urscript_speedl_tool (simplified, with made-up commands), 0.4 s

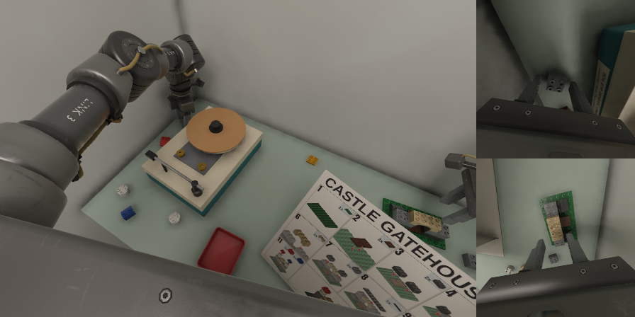R 496 491 194, 0 100 0, 39 0 92, 43. L -209 605 595, -12 99 -8, 55 0 -84, 55. Base. Camera 626, 0 82 57, 100 0 0

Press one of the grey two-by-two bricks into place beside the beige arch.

right: speedl(in_tool([0.000, 0.000, 0.000, 0.00, 0.00, 0.00]), a=5)
right: rq_move(156)
left: speedl(in_tool([0.001, 0.000, 0.001, 0.00, 0.00, 0.00]), a=5)
left: rq_move(221)
set_base([0.000, 0.000, 0.000])
